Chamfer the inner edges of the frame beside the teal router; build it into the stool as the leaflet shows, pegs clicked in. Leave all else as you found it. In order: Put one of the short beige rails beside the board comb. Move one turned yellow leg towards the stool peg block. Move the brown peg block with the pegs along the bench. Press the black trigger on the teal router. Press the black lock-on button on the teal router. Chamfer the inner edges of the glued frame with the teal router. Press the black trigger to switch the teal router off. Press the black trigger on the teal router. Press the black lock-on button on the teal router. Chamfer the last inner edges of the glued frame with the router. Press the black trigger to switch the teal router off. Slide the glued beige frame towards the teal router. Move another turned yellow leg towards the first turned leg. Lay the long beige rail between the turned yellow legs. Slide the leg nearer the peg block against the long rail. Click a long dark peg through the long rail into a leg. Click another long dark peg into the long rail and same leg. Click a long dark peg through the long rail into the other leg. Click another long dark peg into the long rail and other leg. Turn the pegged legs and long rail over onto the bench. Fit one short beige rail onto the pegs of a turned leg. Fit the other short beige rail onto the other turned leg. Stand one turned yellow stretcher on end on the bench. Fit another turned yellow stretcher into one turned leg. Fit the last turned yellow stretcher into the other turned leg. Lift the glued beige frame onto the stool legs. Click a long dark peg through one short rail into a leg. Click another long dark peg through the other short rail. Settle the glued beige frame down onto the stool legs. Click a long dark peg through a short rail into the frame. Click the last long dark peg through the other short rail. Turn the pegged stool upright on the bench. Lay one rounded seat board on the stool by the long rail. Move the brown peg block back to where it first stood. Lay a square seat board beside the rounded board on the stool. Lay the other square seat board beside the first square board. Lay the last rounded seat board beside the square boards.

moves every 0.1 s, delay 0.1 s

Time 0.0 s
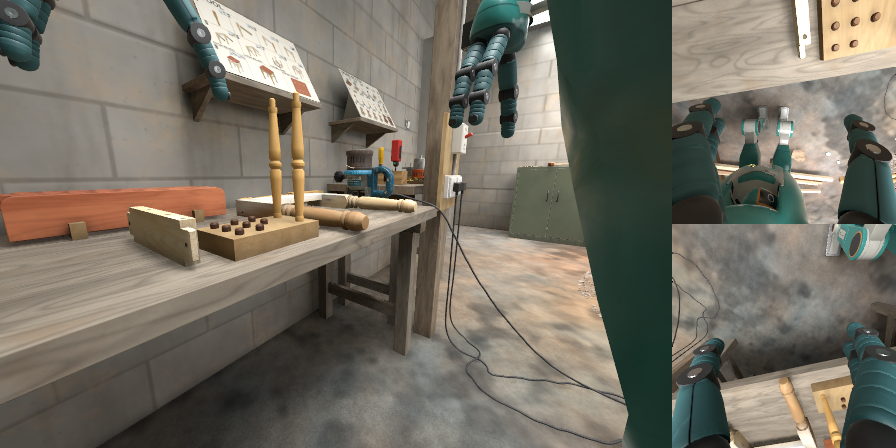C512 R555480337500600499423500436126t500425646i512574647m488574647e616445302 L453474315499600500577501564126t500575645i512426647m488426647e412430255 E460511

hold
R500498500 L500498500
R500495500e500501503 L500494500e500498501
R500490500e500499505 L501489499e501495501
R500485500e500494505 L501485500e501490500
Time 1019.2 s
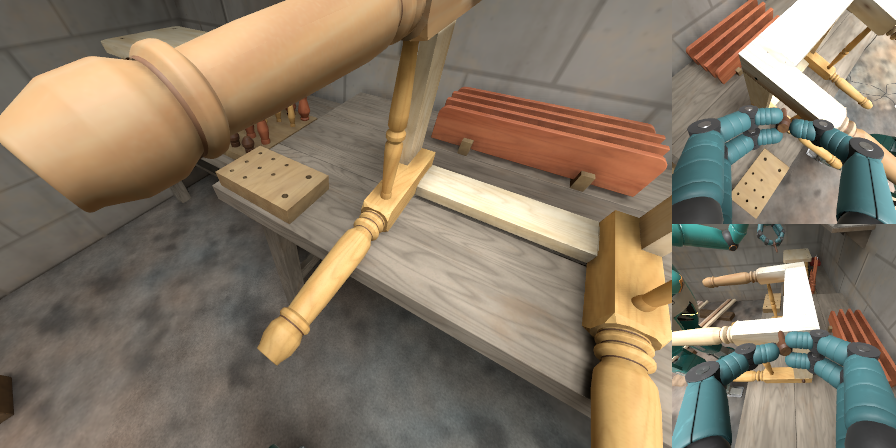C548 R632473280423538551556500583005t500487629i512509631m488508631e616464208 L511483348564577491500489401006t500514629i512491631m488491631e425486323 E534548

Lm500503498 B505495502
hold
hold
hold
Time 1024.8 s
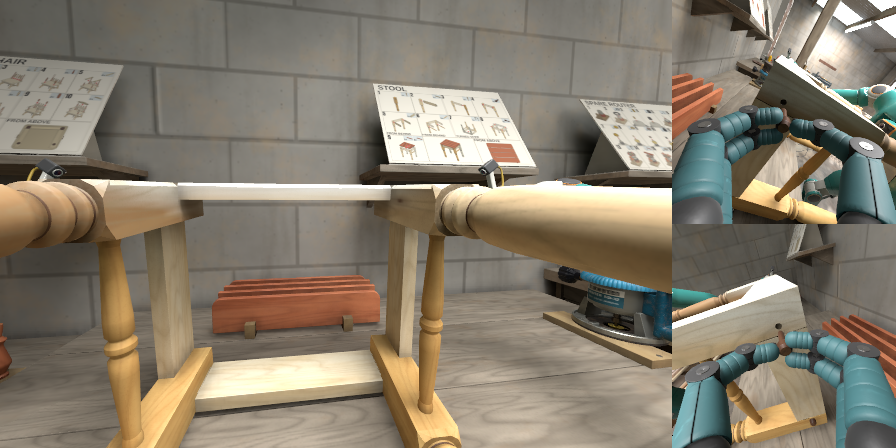C504 R544500357400506500501517598005t500487629i512509631m488508631e600518285 L424501339599502513513458410005t500514629i512491631m488492631e394512262 E491504

hold
hold
L501500501
R499499500 L502499501
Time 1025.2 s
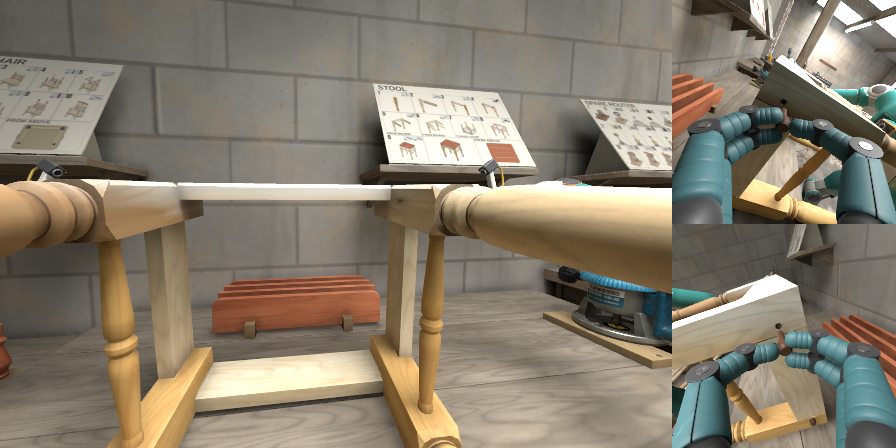C504 R544500357400506500501517598005t500487629i512509631m488508631e600518285 L424501339599503514513458410005t500513629i512491631m488491631e394512262 E491504

R498498500 L503499501
L503499501
R499499500 L502499501
R499499500 L502499501
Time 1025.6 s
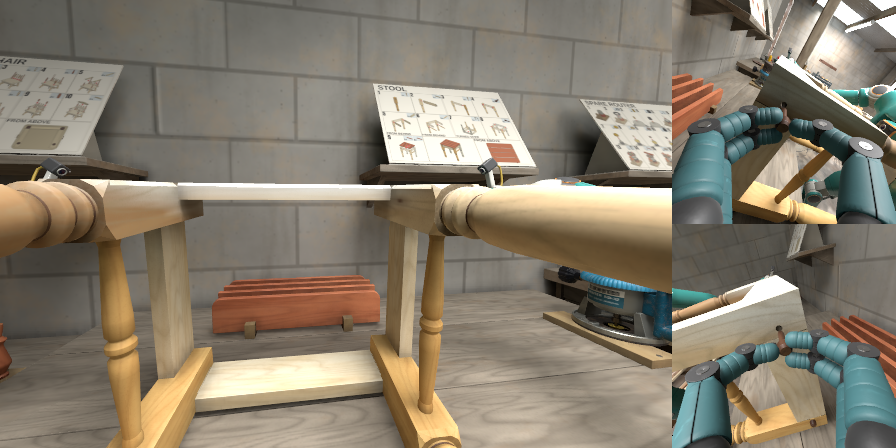C504 R543500357400506500501517599005t500487629i512509631m488508631e600518285 L426501339599503513513458410005t500513629i512491631m488491631e395512263 E491504

R499499499 L502499501
hold
R500500500
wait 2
R499500500
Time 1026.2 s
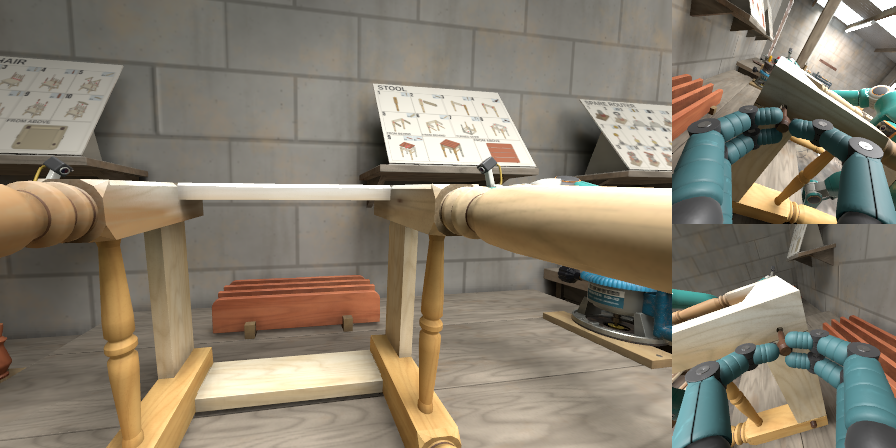C504 R543499356400506500501517599005t500487629i512509631m488508631e600518285 L426500339599503513513458410005t500513629i512491631m488491631e395512263 E491504

hold
R499500500 L501500500
R499500500
R498500500 L502500501
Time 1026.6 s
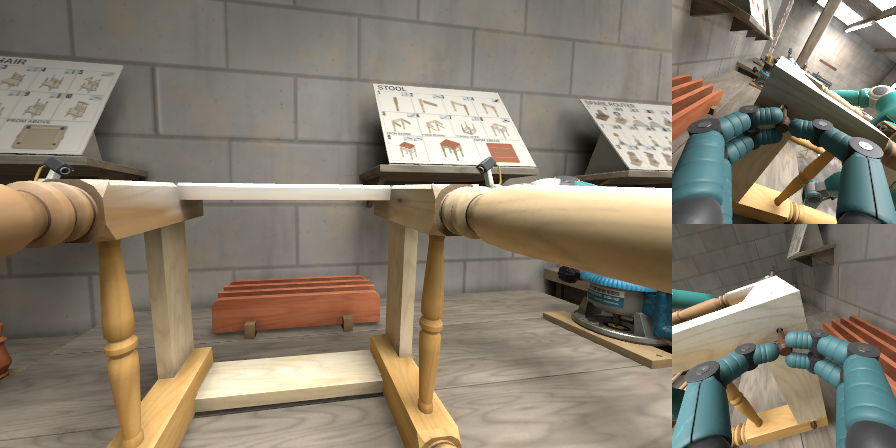C504 R543499356400506500501517598005t500487629i512509631m488508631e600518285 L426500339599503514513458410005t500513629i512491631m488491631e395512263 E491504

R498500500 L502500501
R498500500 L502500500
R498500499 L502500500
R497500499 L503500500
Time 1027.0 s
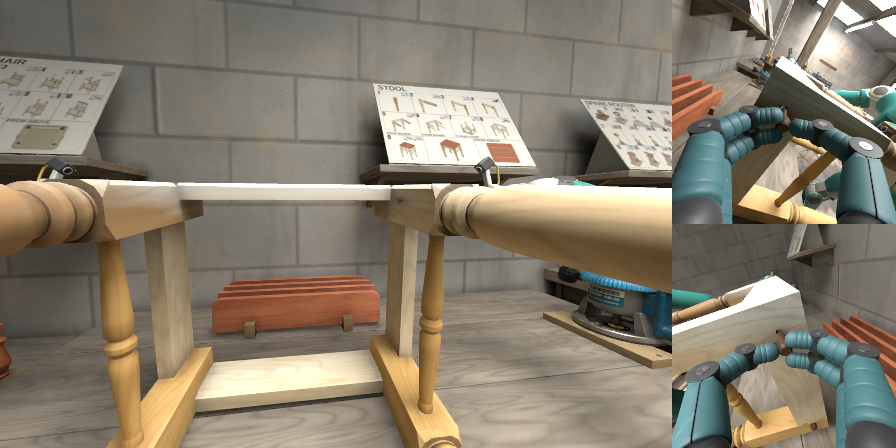C504 R542499356400506500501517598005t500487629i512509631m488508631e600518285 L427500340599503514513458410005t500513629i512491631m488491631e395512263 E491504

R497501500 L503500500
R497501500 L503501500
R498500499 L503501501
R497500499 L503500501
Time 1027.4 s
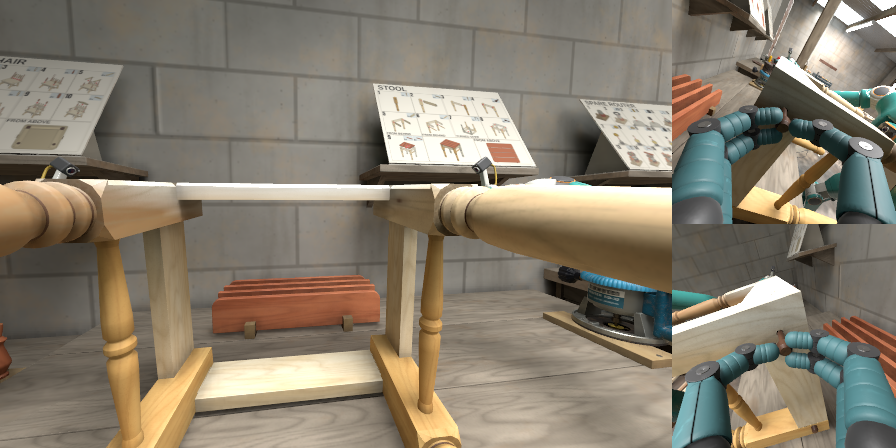C504 R541499356400506500501517598005t500487629i512509631m488508631e599518285 L428501340599503514513458410005t500513629i512491631m488491631e395513263 E491504

R497500499 L503499501
R497500499 L502499501
L502499501
hold
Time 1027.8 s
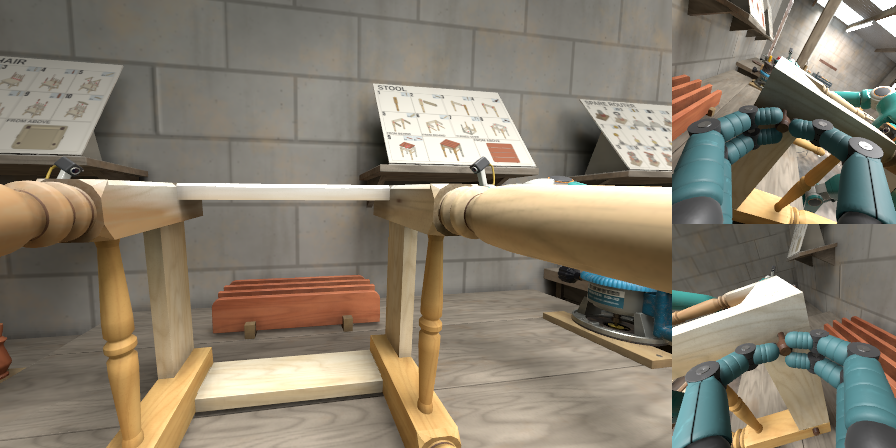C504 R539499356400506500501517598005t500487629i512509631m488508631e599519285 L429500340599503514513458410005t500513629i512491631m488491631e396513263 E491504

hold
hold
hold
hold
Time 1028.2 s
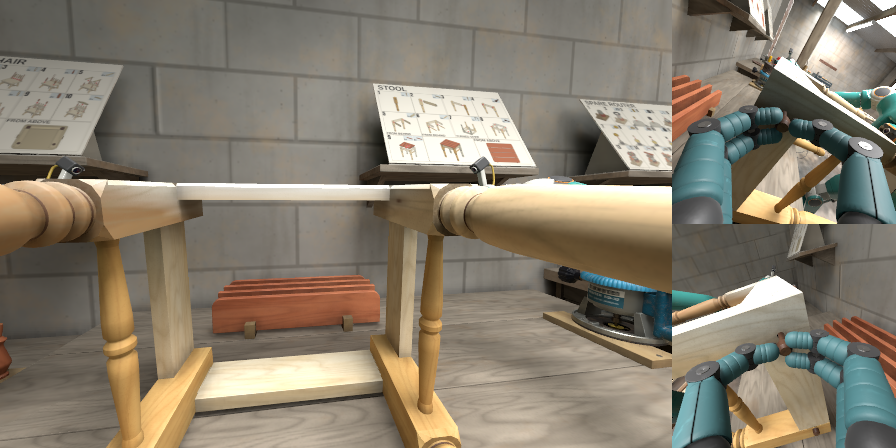C504 R539499356400506500501517598005t500487629i512509631m488508631e599519285 L430500340599503514513458410005t500513629i512491631m488491631e396513263 E491504

R498500500 L501500500
R496500499 L502500500
R495500499 L503501500
R494500499 L504501500
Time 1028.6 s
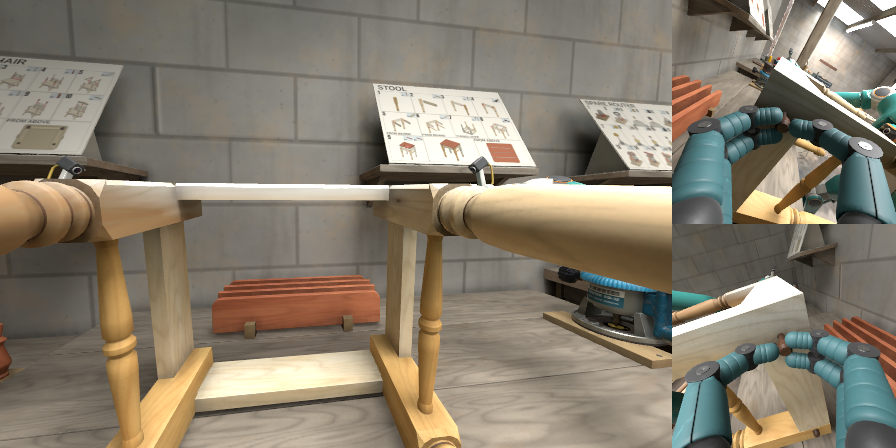C504 R539499356400506500501517598005t500487629i512509630m488508631e599519285 L430500340599503514513458410005t500513629i512491631m488491631e396513263 E491504

R494500499t500502498 L505500501
R494500499 L505500501
hold
Ri500498500
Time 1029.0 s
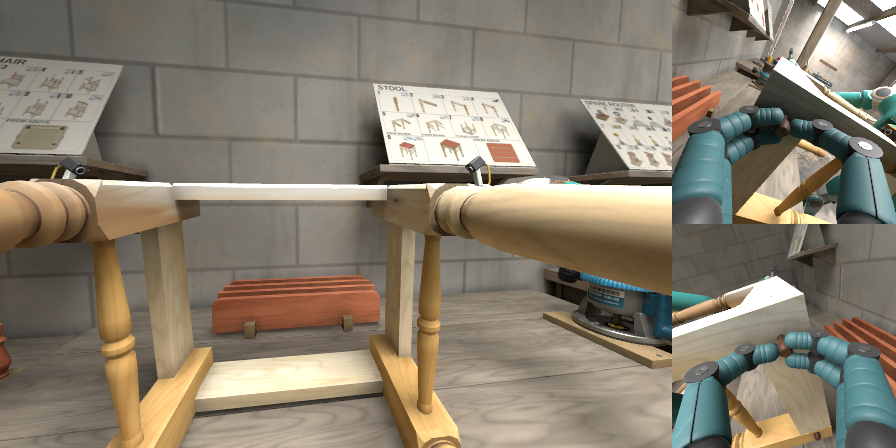C504 R537499355400506500501517598005t500487628i512509630m488508631e598519285 L431500340599503514513458410004t500513629i512491630m488492631e396514263 E491504

hold
hold
L502500500
hold
R498500499
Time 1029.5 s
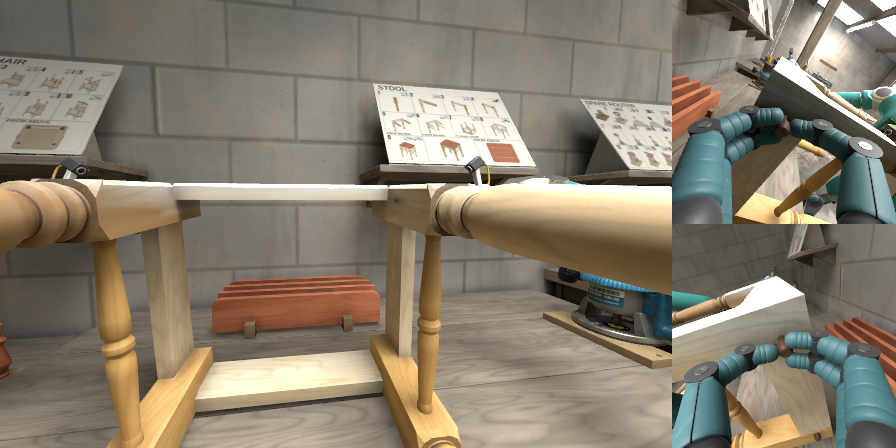C504 R537499355400506500501517598005t500487628i512509630m488508631e598520285 L431500340599503514513458410004t500513629i512491630m488492631e397514263 E491504

R497500498 L502500499
hold
hold
R498500499 L501499500
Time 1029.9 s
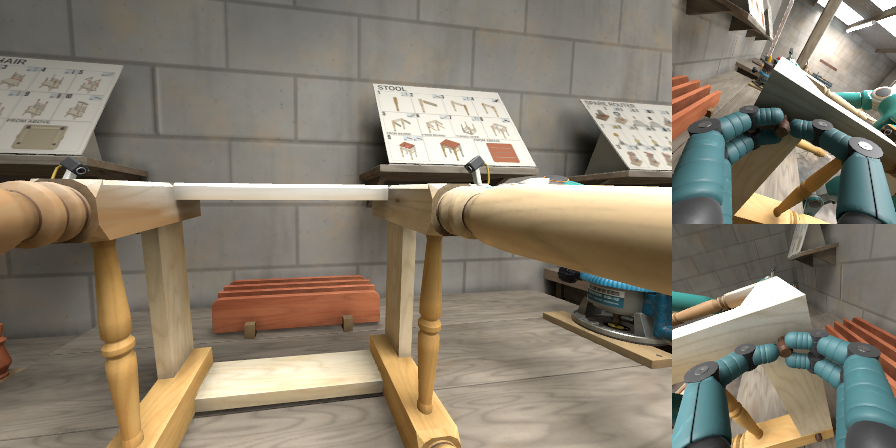C504 R537499355400506500501517598005t500487628i512509630m488508631e598520285 L432500340599503514513458410004t500513629i512491630m488491631e397514263 E491504

hold
hold
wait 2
Rt500501500i500499500 Lt500499500i500501500
R499500499t500501500i500499500m500499500 Lt500500499i500501500m500501500
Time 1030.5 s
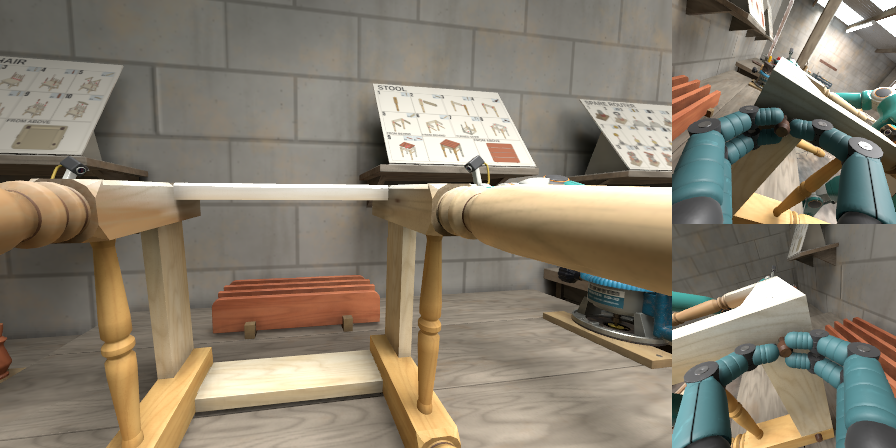C504 R537499355400506500501517598005t500487628i512509630m488508631e599520285 L432500340599503514513458410004t500513629i512491630m488491631e396514263 E491504

Rt500498500i500502500m500502500 Lt500502500i500498500m500498500
Rt500497500i500503500m500503500 Lt500503500i500497500m500497500
Rt500496500i500505500m500505500 Lt500504500i500495500m500495500
Rt500495500i500507500m500509500 Lt500505500i500492500m500491500
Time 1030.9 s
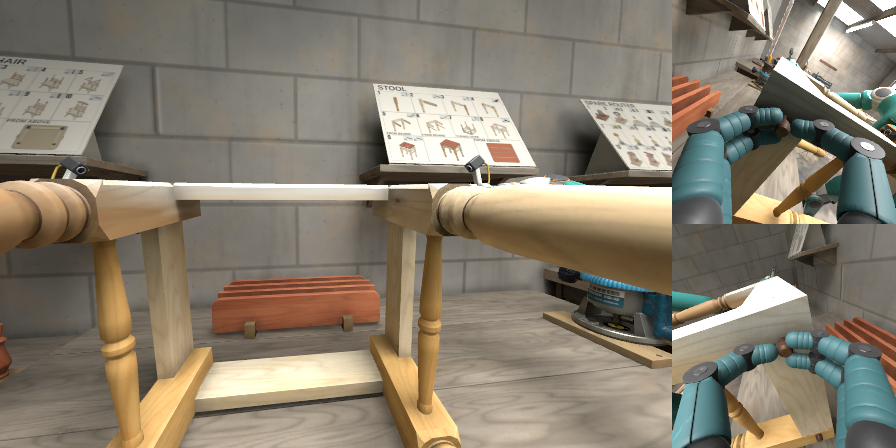C504 R537499355400506500501517598008t500485628i512510630m488510631e599520285 L432500340599503514513458410007t500515629i512490630m488490631e397514263 E491504

Rt500498501i500507501m500509500 Lt500503501
Rt500499501i500504501m500505500 Lm500496500
Rm500501500 Li500499501
hold
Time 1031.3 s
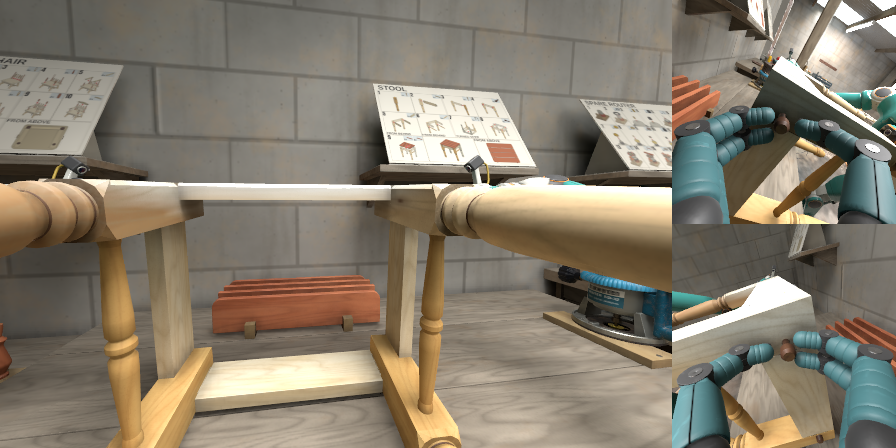C504 R536499355400506500501517598019t500482629i512517631m488518631e598520285 L432500340599503514513458410019t500519629i512483630m488482631e397514263 E491504

hold
L499500499
R502500500
R504500500 L498500500
R507501501500499501500 L495500499
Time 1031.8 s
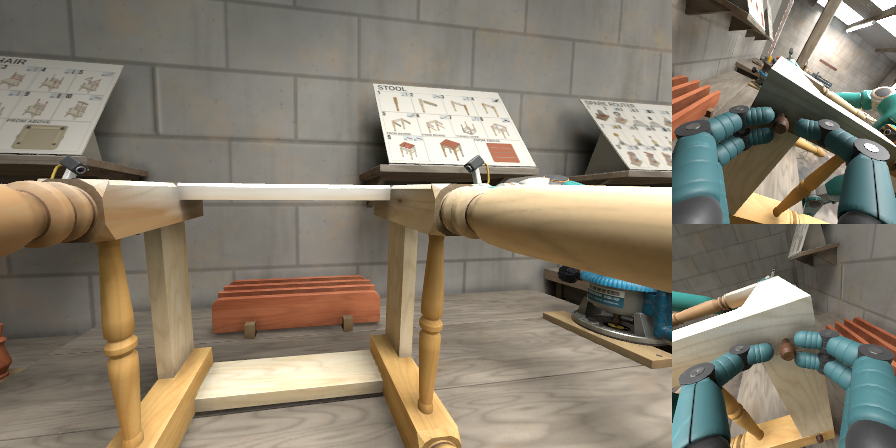C504 R537499355400506500501517598019t500482629i512518631m488518631e599520285 L432500340599503514513458410019t500519630i512483631m488482631e396514263 E491504

R510501501500497502500 L490500498
R510500500499495504500 L488501497500500499500
R507500500499493506500 L490501497500500498500
R504501499500494505500 L494501498
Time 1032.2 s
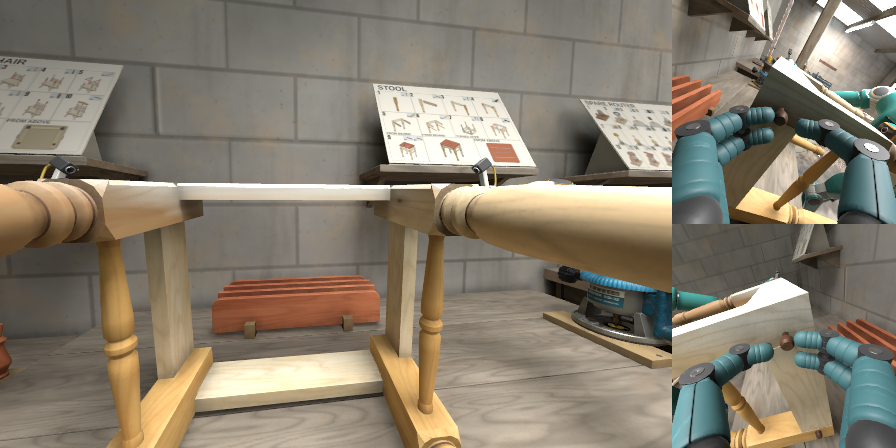C504 R540499355400503496496518598019t500482629i512518631m488518631e598519286 L428500339599502514513458410019t500519630i512483631m488482631e395513262 E491504

R501500499500497502500
R500500500
hold
hold
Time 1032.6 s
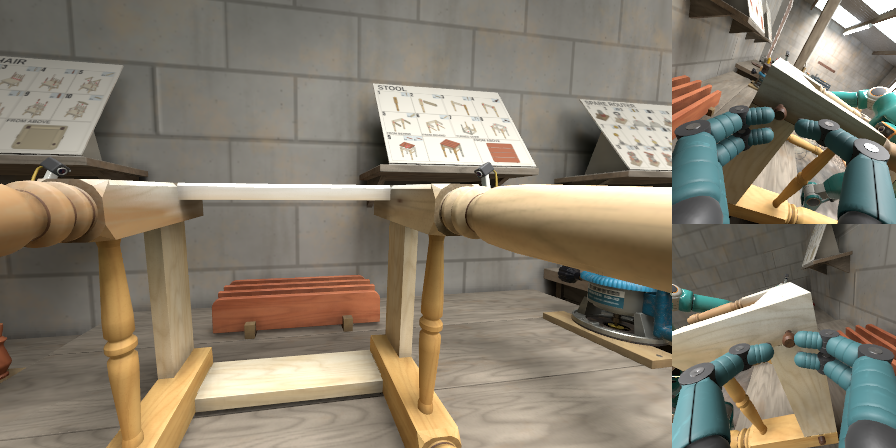C504 R541499354400498490490517598019t500482629i512518631m488518631e596518288 L426500339599501514513458410019t500519630i512483631m488482631e395513262 E491504

hold
Rt500505500i500495500m500495500 Lt500494500i500505500m500505500
L501500501
R501500501t500505500i500494500m500495500 L502500502i500505500m500505500
R501500502t500503500i500494499m500495500 L502500502t500496500i500505500m500506500
R499500502t500503500i500494500m500495500 L502500501i500505500m500505500
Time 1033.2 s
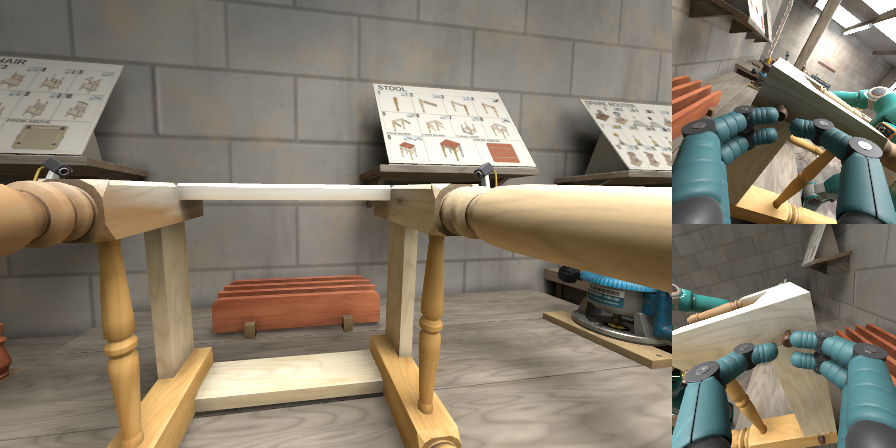C504 R542499355400498490490518598010t500486629i512513631m488513631e596517288 L427500339599501514513458410009t500514630i512487631m488487631e395513262 E491504

R497500501t500503500i500495500m500495500 L504500501t500497500i500505500m500506500
R494500500t500503500i500495500m500495500 L506500501t500496500i500506500m500506500
R492499499t500504500i500496500m500495500 L508500502t500496500
R491500499t500504500 L510501502t500496500i500503500
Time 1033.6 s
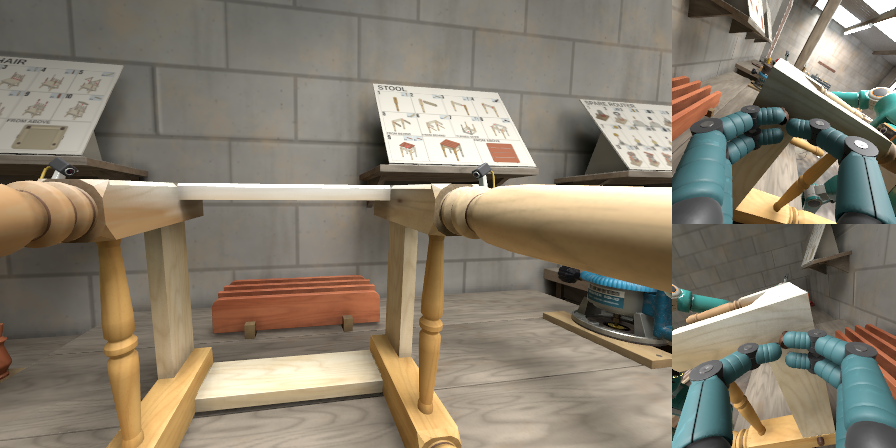C504 R540499355400498490490518598001t500489629i512507631m488508631e596517288 L429500340599501514513458410000t500510630i512493631m488493631e396513263 E491504

R489500499t500502498i500498498m500498498 L512501501t500498498i500502499m500502498
R489500499 L511500501
R489501498i500498499 L510500502
R490501498 L509501502i500500501
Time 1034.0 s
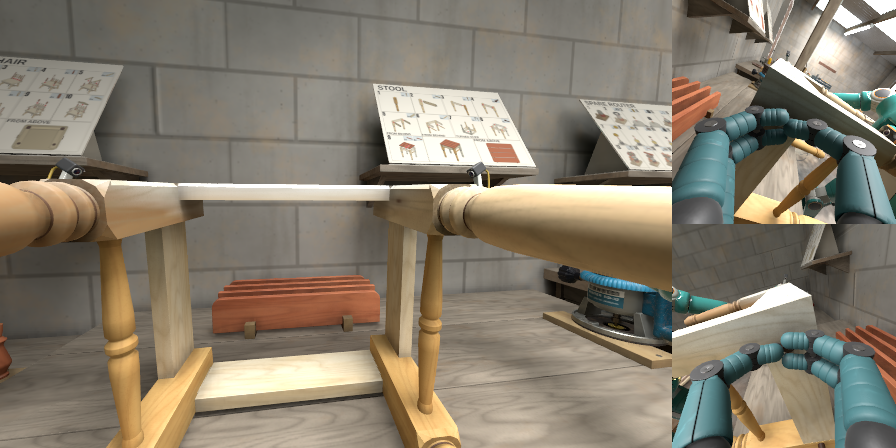C504 R538499355400498491491518598000t500491628i512505629m488505629e595518288 L431500340599501514513458410000t500508628i512496628m488496630e397515262 E491504

hold
hold
hold
R491500499 L509500501
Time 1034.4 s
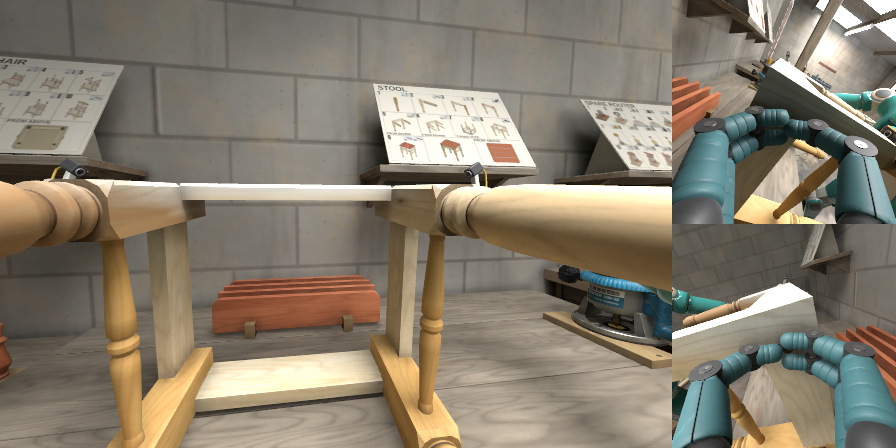C504 R537499355400498491491518598000t500490627i512505629m488505628e595519288 L432500340599501514513458410000t500509628i512496627m488497629e397515263 E491504

R488500499 L512500502
R486500498 L514501502
R484500497 L515500502
L513500502
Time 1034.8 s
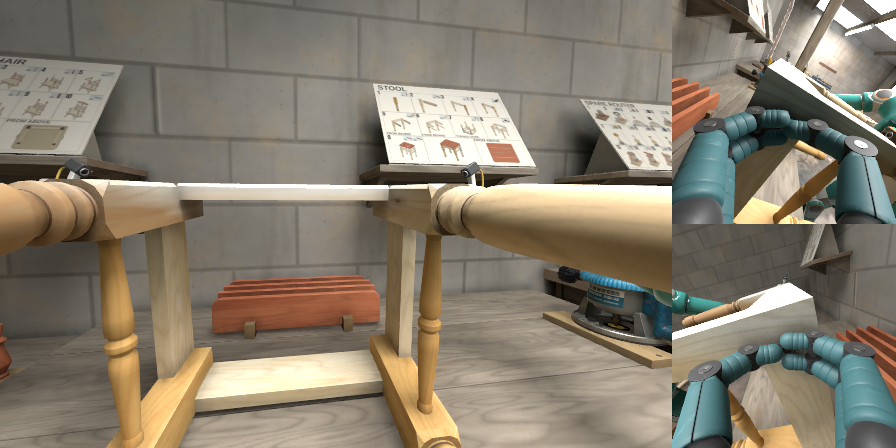C504 R535499355400498491491518598000t500490627i512505628m488505628e594519288 L433500340599501514513458410000t500508627i512497625m488497629e397516262 E491504

hold
hold
R495500499i500499502m500500502 L505500500500501500500
R503501500t500499502i500503502m500503502 L497500499t500502502i500495505m500496500
R513501501t500493502i500509502m500510502 L487500498t500508503i500489505m500489501
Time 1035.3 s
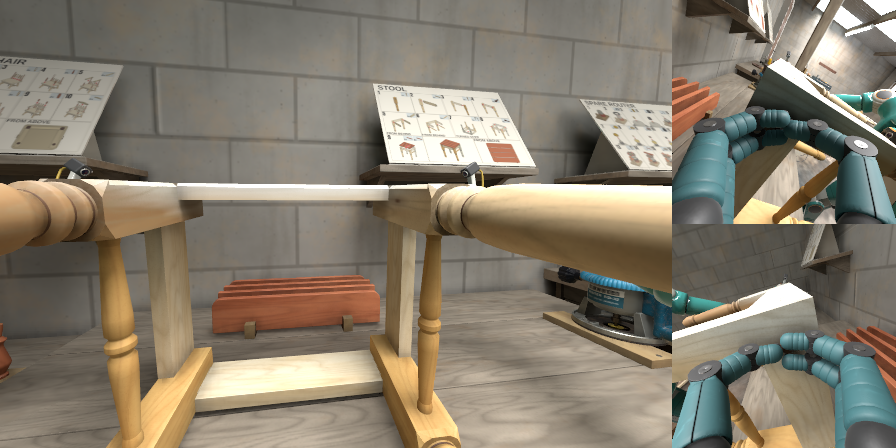C504 R536499355400498491491518598000t500490627i512505629m488505628e594519288 L433500340599501514513458410000t500508627i512497626m488497629e398516262 E491504

R523501502t500489502i500514502m500514502 L478500497t500512502i500485503m500485501
R523500502i500512501 L478499497i500488501m500487501
R517500502 L484499498t500506500
R508500501 L492500499
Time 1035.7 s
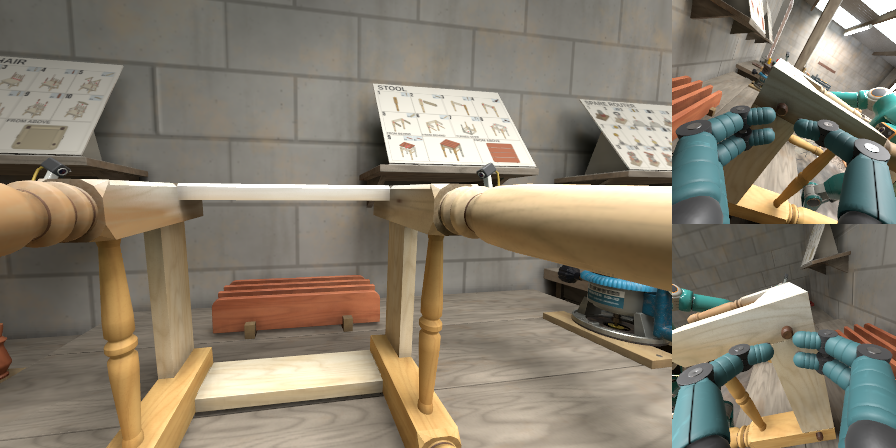C504 R544499355400498490490518598020t500481629i512518631m488518631e596517288 L425500339599501514513458410019t500519630i512483630m488482630e395513263 E491504

hold
R501500500
hold
hold
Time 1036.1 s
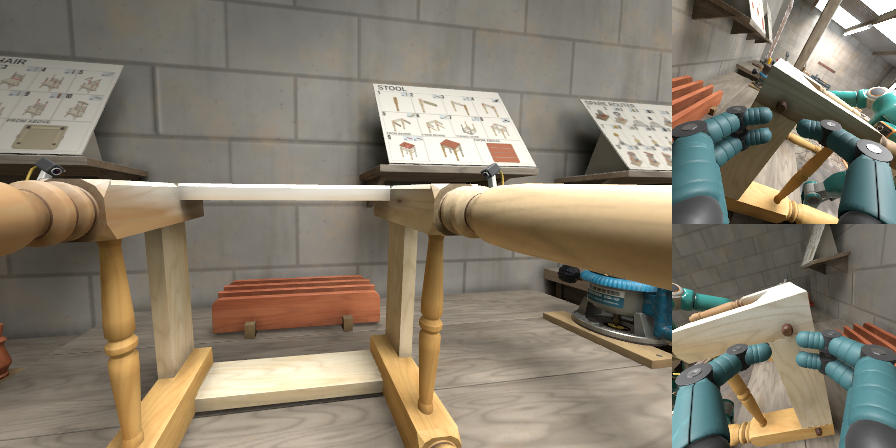C504 R545499356400498490490517598023t500479630i512519631m488519631e597516289 L424500339599501514513458410023t500521629i512481630m488480630e395512263 E491504

hold
Lt500502503i500498503m500498503
Lt500513511i500486511m500487511
Lt500532517i500467517m500467517
Lt500545514i500458514m500459514
Lt500540506i500463506m500464506
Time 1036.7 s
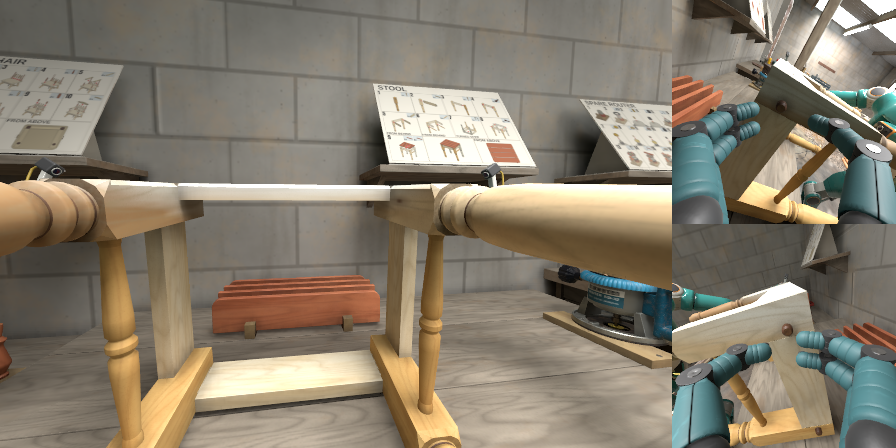C504 R545499356400498490490517598023t500479630i512519631m488519631e597516289 L424500339599501514513458410065t500541644i512459645m488459646e395512263 E491504

Lt500524499i500479500m500479500
Lt500510498i500487498m500487498
Lt500504498
hold
